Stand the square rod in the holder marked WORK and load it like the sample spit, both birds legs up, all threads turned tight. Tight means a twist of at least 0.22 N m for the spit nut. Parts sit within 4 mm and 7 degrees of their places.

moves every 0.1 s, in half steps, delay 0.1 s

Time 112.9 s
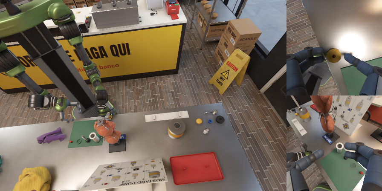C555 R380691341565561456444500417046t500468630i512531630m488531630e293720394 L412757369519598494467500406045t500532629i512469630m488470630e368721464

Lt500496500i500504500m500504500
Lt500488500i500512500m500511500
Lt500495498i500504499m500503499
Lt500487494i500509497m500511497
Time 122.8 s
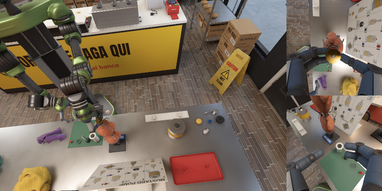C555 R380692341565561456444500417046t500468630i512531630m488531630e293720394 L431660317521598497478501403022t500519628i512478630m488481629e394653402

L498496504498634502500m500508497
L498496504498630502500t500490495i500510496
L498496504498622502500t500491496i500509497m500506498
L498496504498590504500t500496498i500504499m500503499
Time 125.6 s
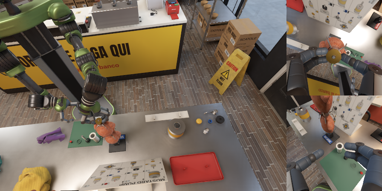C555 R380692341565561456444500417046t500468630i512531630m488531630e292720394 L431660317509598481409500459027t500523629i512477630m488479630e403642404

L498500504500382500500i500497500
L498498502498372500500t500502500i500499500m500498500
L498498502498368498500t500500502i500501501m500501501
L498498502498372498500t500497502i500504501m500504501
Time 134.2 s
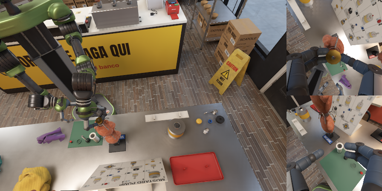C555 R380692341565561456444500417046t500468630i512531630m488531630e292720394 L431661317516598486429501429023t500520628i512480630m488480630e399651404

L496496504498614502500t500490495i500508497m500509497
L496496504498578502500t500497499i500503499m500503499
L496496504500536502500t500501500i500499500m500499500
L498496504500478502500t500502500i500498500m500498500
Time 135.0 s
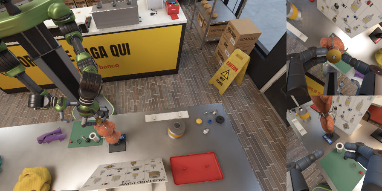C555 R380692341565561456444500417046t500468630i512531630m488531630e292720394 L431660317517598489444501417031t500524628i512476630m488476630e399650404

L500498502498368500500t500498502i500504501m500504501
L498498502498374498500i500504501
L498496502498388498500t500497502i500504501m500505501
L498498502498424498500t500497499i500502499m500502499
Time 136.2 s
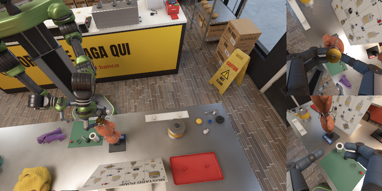C555 R380692341565561456444500417046t500468630i512531630m488531630e292720394 L431661317518598488437501422023t500520628i512479630m488482630e399651404

L498496504500614504500t500491496i500509497m500506498
L498496504500578502500t500497499i500503499m500502499
L496496504498536502500t500501500i500499500m500499500
L498496504498478502500t500502500i500498500m500498500
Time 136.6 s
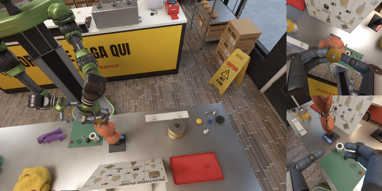C555 R380692341565561456444500417046t500468630i512531630m488531630e292720394 L431661317508598481407501464025t500521628i512478631m488481630e403639404

L498498504500432500500t500503500i500497500m500497500
L498498502500396500500t500503499m500497499
L498498502500378500500i500498499
L498498502498368500500m500499500
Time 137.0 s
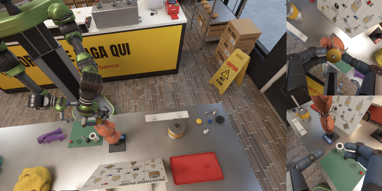C555 R380692341565561456444500417046t500468630i512531630m488531630e292720394 L432661317517598489444501417032t500525628i512475630m488477629e400650404

L498498502498368500500t500498502i500504500m500503501
L498498502498374500500t500497502
L498498502498388498500
L500498502500424498500t500497498i500501499m500502499
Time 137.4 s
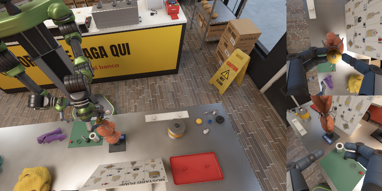C555 R380692341565561456444500417046t500468630i512531630m488531630e293720394 L432661317520598501507500400027t500523630i512478630m488479631e392654401

L498498502500466498500t500490494i500507497m500508497
L500498504500522498500t500483489i500512494m500512494
L498498504500568500500t500484490i500513494m500512494
L500496506500604500500t500487493i500512495m500510496
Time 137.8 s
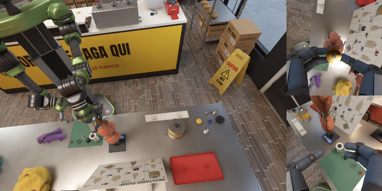C555 R380692341565561456444500417046t500468630i512531630m488531630e293720394 L431661317521598502506501400023t500520627i512479630m488482629e392654401

L498496504500624500500t500490495i500511496m500508497
L498496504498632500500t500489495i500512496m500509497
L498496504498634502500t500487494i500512495m500510496
L498496504498626502500t500487493i500513495
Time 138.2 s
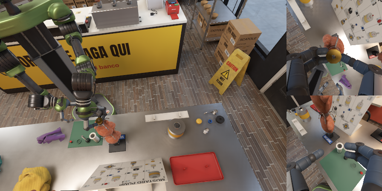C555 R380692341565561456444500417046t500468630i512531630m488531630e292720394 L431661317516598486429502429023t500520628i512479630m488482629e399651404

L498496504498612504500t500490495i500509496m500508497
L498496504498578504500t500497499i500503499m500503499
L496496504500542502500t500501500i500499500m500499500
Lt500502500i500498500m500498500
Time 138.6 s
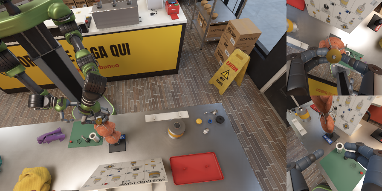C555 R380692341565561456444500417046t500468630i512531630m488531630e292720394 L431661317507598480406500465025t500522628i512478630m488482630e404639404

Lt500503499i500497500m500497500
Li500497500m500497500
hold
Lm500498500
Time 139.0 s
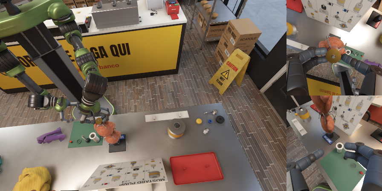C555 R380692341565561456444500417046t500468630i512531630m488531630e292720394 L431661317507598481406500466031t500525627i512475631m488478630e404638404

hold
L500498504500484500500t500499500
L500498502500450500500t500500501m500498500
L500500502500414500500t500501501m500498500
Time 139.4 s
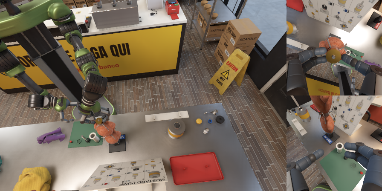C555 R380692341565561456444500417046t500468630i512531630m488531630e292720394 L431661317510598483413501451032t500525628i512474631m488476630e403641404

L498500502498386500500t500502501m500498500
L498498502498372500500t500502501
L498498502498368500500t500501501
L498496502498370500500t500496501i500505500m500504500
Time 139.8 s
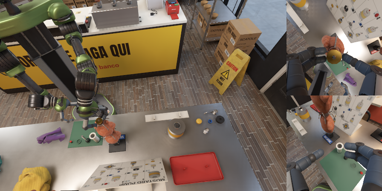C555 R380692341565561456444500417046t500468630i512531630m488531630e292720394 L432661317519598492460500408035t500526629i512474631m488475630e397653403

L498498502498378498500
L498496502498402498500t500495500i500505500m500504500
L500498502500440498500t500499499i500501500m500501500
L500498504500488498500t500492495i500505497m500505497
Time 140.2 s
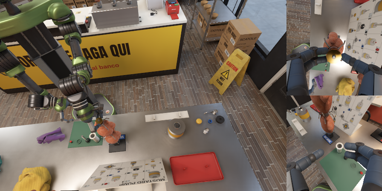C555 R380692341565561456444500417046t500468630i512531630m488531630e293720394 L432661317520598504520500402027t500523630i512479631m488478630e391653400

L498498504500542500500t500485491i500510495m500511495
L498498504500584500500t500483489i500513493m500513493
L498496504500612500500t500488493i500510496m500510496
L500496504500626500500t500488494i500510496m500511496
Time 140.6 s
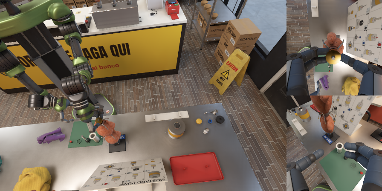C555 R380692341565561456444500417046t500468630i512531630m488531630e293720394 L431661317520598496474501404023t500520627i512480629m488479629e394654402

L498496504498634500500t500487494i500511496m500512496
L498496504498632502500t500486492i500513494m500513495
L498496504498624502500t500486493i500512495
L498496504498600504500t500492496i500507497m500507497
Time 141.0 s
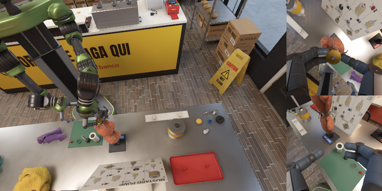C555 R380692341565561456444500417046t500468630i512531630m488531630e292720394 L431661317513598484419501442023t500520627i512480630m488480629e402646404

L496496504498562502500t500499500i500501500m500501500
L496496504500512502500t500501500i500499500m500499500
L498498504500458500500t500502499i500497500m500497500
L498498502500416500500t500503499i500497500m500497500
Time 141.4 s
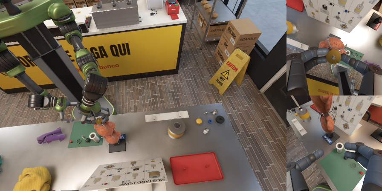C555 R380692341565561456444500417046t500468630i512531630m488531630e292720394 L431661317509598481410500457027t500522628i512478630m488477630e403641404

L498500504500388500500
L498498502500374500500i500498500
L498498502498368500500
L500498502498370500500t500497502i500505500m500504501
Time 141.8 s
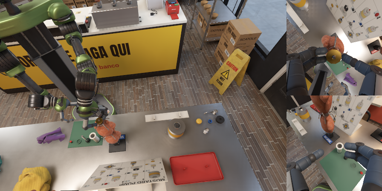C555 R380692341565561456444500417046t500468630i512531630m488531630e292720394 L432661317519598494469500405032t500525628i512476630m488476630e397653403

L500498502498378498500i500505500
L500496502498400498500m500504500
L498496502498438498500t500498499i500502499m500501499
L498498502500488498500t500490494i500507497m500507497
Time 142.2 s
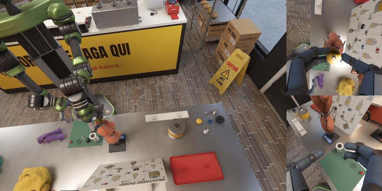C555 R380692341565561456444500417046t500468630i512531630m488531630e293720394 L432661317520598504520500402027t500523630i512480631m488478631e391653401

L498498504500542498500t500484489i500511494m500512494
L498498504500584500500m500513494
L498496504500612500500t500488494i500509497m500512496
L498496504500628500500t500490495i500508497m500511496
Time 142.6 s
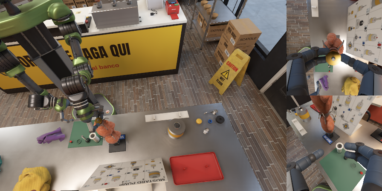C555 R380692341565561456444500417046t500468630i512531630m488531630e293720394 L431661317520598496474501403023t500520627i512482629m488479630e394654402

L498496504498634500500t500488495i500509497m500512496
L498496504498632502500t500487493m500512495
L498496504498624502500
L498496504498600504500t500493497i500505498m500507498
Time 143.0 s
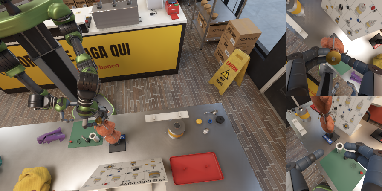C555 R380692341565561456444500417046t500468630i512531630m488531630e292720394 L431661317513598484419501442023t500520628i512482630m488479630e402646404

L496496504498562502500t500499500i500501500m500501500
L496496504500512502500t500501500i500499500m500499500
L498498504500458500500t500502500i500497500m500497500
L500498504500416500500t500503499i500496499m500496499
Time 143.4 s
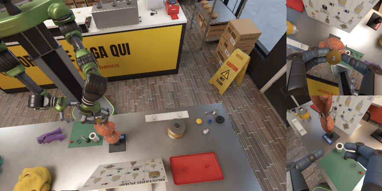C555 R380692341565561456444500417046t500468630i512531630m488531630e292720394 L431661317511598482413500451028t500523628i512480630m488476631e403642404

L498500504500386500500
L498498502500372500500m500499500
L498498500498368500500
L498498502498370500500t500497502i500504501m500504501
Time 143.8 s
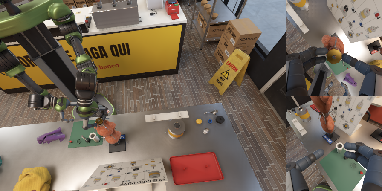C555 R380692341565561456444500417046t500468630i512531630m488531630e292720394 L432661317519598494469501405032t500525628i512477629m488475630e397653403

L498498502498378498500i500504501
L498496502498402498500t500497501m500505500
L500496502498438498500t500498498i500501499m500502499
L500498504500488498500t500490494i500507497m500507497
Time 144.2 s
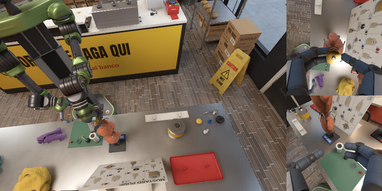C555 R380692341565561456444500417046t500468630i512531630m488531630e293720394 L432661317520598504520500402027t500523629i512480631m488478631e391653400

L498498504500542498500t500487492i500509495m500509495
L498498504500584500500t500489494i500508496
L498498504500614500500t500489494i500509496m500510496
L500496504500628500500t500488494i500510496m500511496
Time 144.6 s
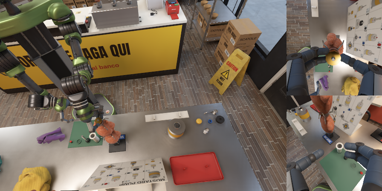C555 R380692341565561456444500417046t500468630i512531630m488531630e293720394 L431661317521598497483501401023t500521627i512481629m488479630e394654402

L498496504500634500500t500486493i500511495m500512495
L498496504498632502500t500485492i500511495
L498496504498624502500t500486493
L498496504498600504500t500492497i500506498m500507498
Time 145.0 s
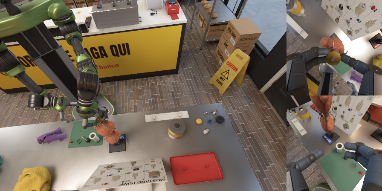C555 R380692341565561456444500417046t500468630i512531630m488531630e292720394 L431661317513598483419501442023t500520627i512482629m488479630e402647404

L496496504500562502500t500499500i500501500m500501500
L496496504500512502500t500501500i500499500m500499500
L498498504500458500500t500502499i500498499m500498499
L500498504500414500500t500503499i500497499m500497499
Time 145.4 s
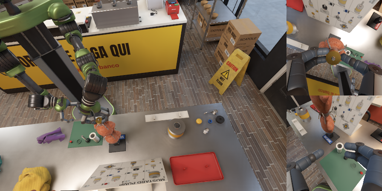C555 R380692341565561456444500417046t500468630i512531630m488531630e292720394 L431661317509598481410500457027t500522628i512480630m488477630e403642404

L498500504500386500500
L498498502498374500500i500498500
L498498502498368500500
L498498502498370500500t500497502i500503501m500504501
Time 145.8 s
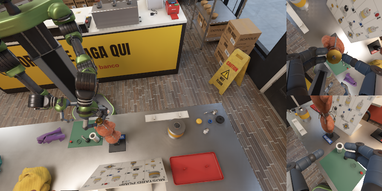C555 R380692341565561456444500417046t500468630i512531630m488531630e292720394 L432661317519598492460501408032t500525628i512477629m488475630e397653403

L498498502498378500500t500497502i500504501
L498496500498402498500m500504501
L500496502500438498500t500498499i500501499m500501499
L500498504500488498500t500490494i500506497m500507497
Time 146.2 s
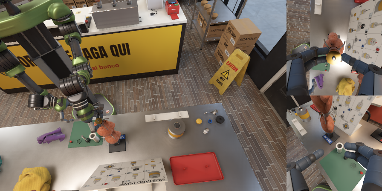C555 R380692341565561456444500417046t500468630i512531630m488531630e293720394 L432661317520598504520500402027t500523630i512480631m488478631e391653400

L498498504500542498500t500483489i500512494m500512494
L498498504500584500500
L498496504500612500500t500489494i500510496m500510496
L500496504500628500500
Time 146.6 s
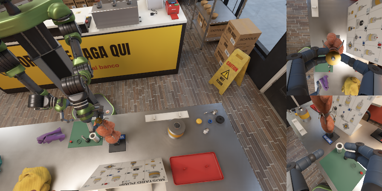C555 R380692341565561456444500417046t500468630i512531630m488531630e293720394 L432661317521598497483501401023t500520627i512481630m488479629e394654402

L498496504498634500500t500487494i500511496m500511496
L498496504498632502500t500486493i500512495m500512496
L498496504498624502500
L496496504498600504500t500492496i500506497m500507497
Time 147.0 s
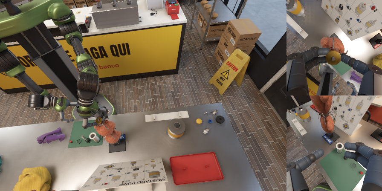C555 R380692341565561456444500417046t500468630i512531630m488531630e292720394 L431661317513598484419501442023t500520628i512481630m488479630e402646404

L496496504498562502500t500499500i500501500m500501500
L496496504500528502500t500501500i500499500m500499500
Lt500502499i500497500m500497500
Lt500503499i500497500m500497500
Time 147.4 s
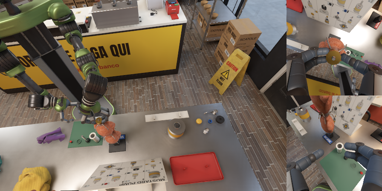C555 R380692341565561456444500417046t500468630i512531630m488531630e292720394 L431661317507598481406500466028t500523628i512479630m488477630e404638404

hold
Lm500498500
Li500499499m500500499
L498498504500492500500
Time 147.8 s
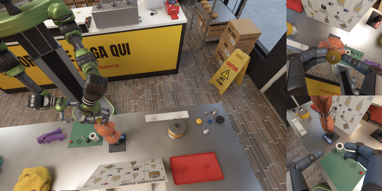C555 R380692341565561456444500417046t500468630i512531630m488531630e292720394 L431661317507598481406500466032t500525628i512477630m488475630e404638404

L500498504500460500500
L500500504500424500500t500499500
L498500504498394500500t500500501i500498500
L498498504498376500500t500501501i500498501m500499501
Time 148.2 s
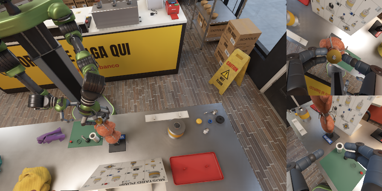C555 R380692341565561456444500417046t500468630i512531630m488531630e292720394 L432661317515598486431500428032t500525628i512476630m488475629e401648404

L498498502498368500500
L498498502498368500500t500496501i500504501m500504501
L498498500500376498500t500496501
L498498502500392498500t500501501i500505500
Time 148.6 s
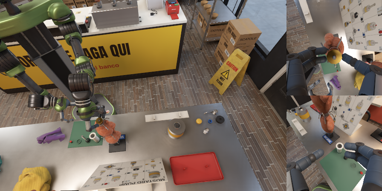C555 R380692341565561456444500417046t500468630i512531630m488531630e292720394 L432661317520598500500500400028t500523630i512478631m488478630e393654402

L500498502500428498500t500499499i500501499m500501500
L498498504498472498500t500490494i500506497m500506497
L498498504500526498500t500483490i500511494m500511494
L498498504500572500500t500487493i500510495m500510495
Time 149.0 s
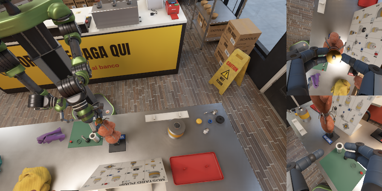C555 R380692341565561456444500417046t500468630i512531630m488531630e293720394 L431661317520598504517500401024t500520627i512480630m488479629e391654401

L500496504500606500500t500488494i500510496m500511496
L500496504500624500500i500511496
L498496504498634500500t500487493i500512495m500512495
L498496504498634502500t500485492m500513495
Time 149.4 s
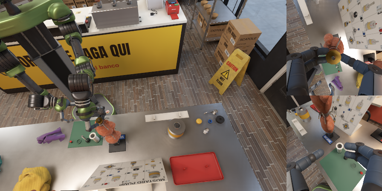C555 R380692341565561456444500417046t500468630i512531630m488531630e292720394 L431661317519598491452501412023t500520627i512480630m488480629e397653404

L498496504498626502500t500486493m500512495
L498496504498610502500t500490496i500508497m500508497
L496496504498574502500t500497499i500503499m500503499
L496496504500530502500t500501500i500499500m500499500
